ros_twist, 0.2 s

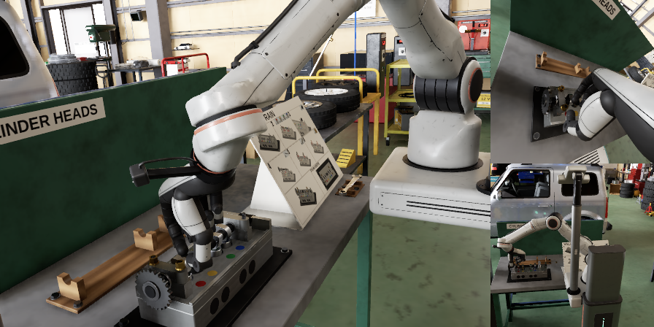R 387 555 121, 1 0 -100, 84 -54 1, 9, tips 24 45 155, 25 88 157, 9 62 105, -14 57 94, -30 56 84. Base. Camera -13 1051 476, 47 -83 -29, -88 -48 -6

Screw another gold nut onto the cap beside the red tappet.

twist: {linear: {x: 0.052, y: 0.048, z: -0.002}, angular: {x: 0.00, y: 0.00, z: 0.00}}
gripper: {position: 0.009}
thumb: {thumb_x: 0.000, thumb_y: 0.000, thumb_z: 0.000}
index: {index_x: 0.000, index_y: 0.000, index_z: 0.000}
middle: {middle_x: 0.000, middle_y: 0.000, middle_z: 0.000}
ring: {ring_x: 0.000, ring_y: 0.000, ring_z: 0.000}
little: {little_x: 0.000, little_y: 0.000, little_z: 0.000}
cmd_vel: {linear: {x: 0.000, y: 0.000}, angular: {z: 0.00}}
